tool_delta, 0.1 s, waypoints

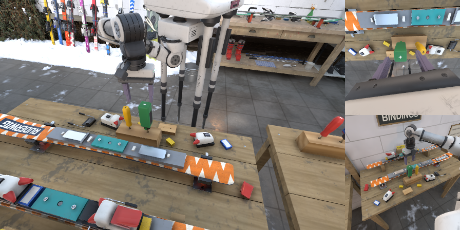R -106 339 457, 1 100 -1, -100 1 3, 68. Base. Camera 604, 2 67 74, 100 -3 0

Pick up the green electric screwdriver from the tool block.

R490490509500499520500 B500500500
